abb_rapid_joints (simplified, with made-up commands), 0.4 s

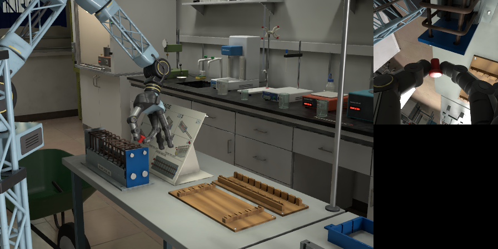R joints 22 40 -25 106 -4 66 3, 398 -394 190, -55 10 -83, 55 -70 -45, 12, tips 0 -19 176, 30 111 168, 0 16 178, -30 111 168. Torso joints 608. Base. Camera -1214 -828 621, 96 16 -23, 16 -99 0
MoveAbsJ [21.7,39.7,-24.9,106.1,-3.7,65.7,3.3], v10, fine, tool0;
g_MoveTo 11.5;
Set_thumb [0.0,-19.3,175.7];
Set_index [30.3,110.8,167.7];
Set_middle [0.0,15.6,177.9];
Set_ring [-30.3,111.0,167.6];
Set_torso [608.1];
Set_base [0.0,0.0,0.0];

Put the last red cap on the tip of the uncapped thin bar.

MoveAbsJ [17.9,38.3,-15.4,102.0,-10.9,73.1,-17.1], v300, fine, tool0;
g_MoveTo 0.0;
Set_thumb [0.0,-18.0,175.0];
Set_index [30.3,111.6,167.1];
Set_middle [0.0,11.7,176.6];
Set_ring [-30.3,111.2,167.2];
